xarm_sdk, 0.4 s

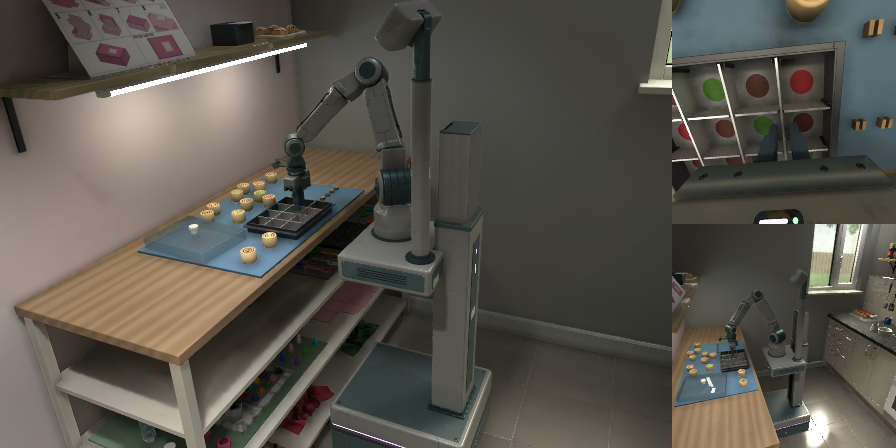R 438 -14 44, 0 0 -100, 1 -100 0, 16. Base. Camera -559 1552 781, 44 -80 -40, -89 -46 -6
arm.set_servo_cartesian([437.5, -13.6, 44.2, -179.8, 0.1, 0.7])
arm.set_gripper_position(124)
base.move(0.0, 0.0, 0.0)

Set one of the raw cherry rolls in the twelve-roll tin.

arm.set_servo_cartesian([485.8, -24.9, 98.0, -179.9, 0.0, -1.3])
arm.set_gripper_position(385)
